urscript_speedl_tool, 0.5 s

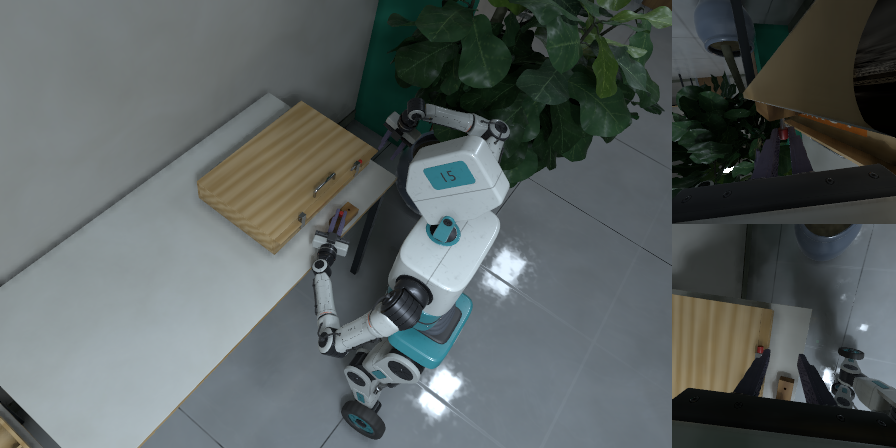R 400 1507 1402, -17 98 12, 78 21 -59, 50. L 243 1660 1204, 27 0 96, -96 0 27, 16. Base. Camera 2528, 11 82 57, 99 -13 0

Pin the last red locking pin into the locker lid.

speedl(in_tool([0.000, 0.000, 0.000, 0.00, 0.00, 0.00]), a=5) # right
rq_move(155) # right
speedl(in_tool([-0.013, 0.000, 0.000, 0.00, 0.00, 0.00]), a=5) # left
rq_move(255) # left
set_base([0.000, 0.000, 0.000])
